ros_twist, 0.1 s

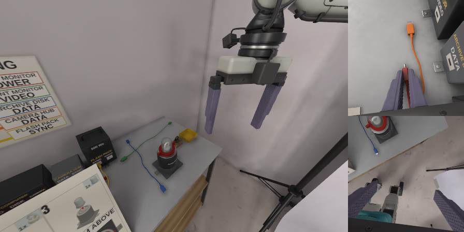R 387 -211 1210, 0 0 -100, 0 -100 0, 128. L 283 666 816, -28 37 -88, 80 60 0, 12. Base. Camera 159 -14 1391, 85 -13 -51, -16 -99 0

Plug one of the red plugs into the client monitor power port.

right_twist: {linear: {x: 0.000, y: 0.000, z: 0.000}, angular: {x: 0.00, y: 0.00, z: 0.00}}
right_gripper: {position: 0.128}
left_twist: {linear: {x: -0.051, y: 0.061, z: 0.125}, angular: {x: 0.00, y: 0.00, z: -0.17}}
left_gripper: {position: 0.000}
cmd_vel: {linear: {x: 0.000, y: 0.000}, angular: {z: 0.00}}
